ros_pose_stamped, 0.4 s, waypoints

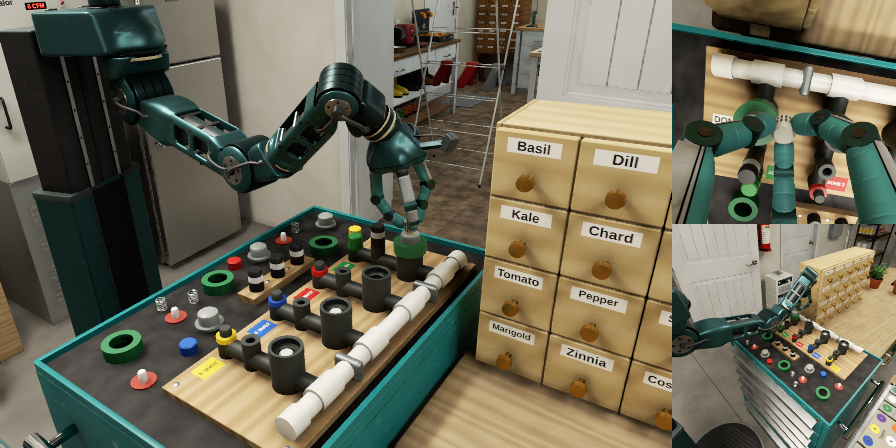R 684 -148 129, 23 0 -97, -58 -80 -14, 16, tips 0 -17 151, 14 8 151, -14 8 152. Base. Camera 846 -947 504, -31 85 -42, 94 33 -4
pose: {position: {x: 0.6837, y: -0.1482, z: 0.1293}, orientation: {x: -0.942, y: 0.315, z: -0.108, w: 0.037}}
gripper: {position: 0.0156}
thumb: {thumb_x: 0.0000, thumb_y: -0.0166, thumb_z: 0.1514}
index: {index_x: 0.0139, index_y: 0.0080, index_z: 0.1513}
middle: {middle_x: -0.0136, middle_y: 0.0079, middle_z: 0.1516}
base: {forward: 0.0000, left: 0.0000, turn_left: 0.000}

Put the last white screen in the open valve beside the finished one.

pose: {position: {x: 0.6474, y: -0.2127, z: 0.1050}, orientation: {x: -0.946, y: 0.304, z: -0.108, w: 0.034}}
gripper: {position: 0.0012}
thumb: {thumb_x: 0.0000, thumb_y: -0.0056, thumb_z: 0.1464}
index: {index_x: -0.0009, index_y: -0.0003, index_z: 0.1425}
middle: {middle_x: 0.0011, middle_y: -0.0004, middle_z: 0.1428}
base: {forward: 0.0000, left: 0.0000, turn_left: -0.001}
